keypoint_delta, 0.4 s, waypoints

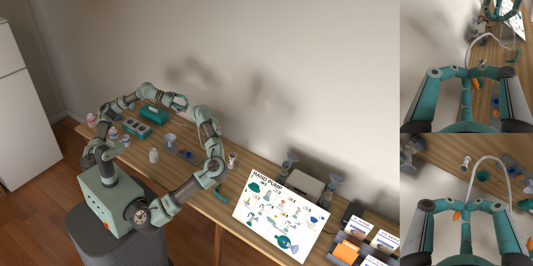R 95 1077 1216, 34 85 41, -77 -1 64, 0, tips 0 -13 131, 5 3 135, -5 2 135. L -56 1036 1379, 92 36 -16, -19 6 -98, 0, tips 0 13 132, 6 -2 134, -4 -3 134. Base. Camera 1468, 1 67 75, 100 -1 0

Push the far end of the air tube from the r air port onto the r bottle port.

R500500499506500497497500504t500512492i482489481m519489481 L501500499498500495501499507t500489493i480509483m518511483 B504483501
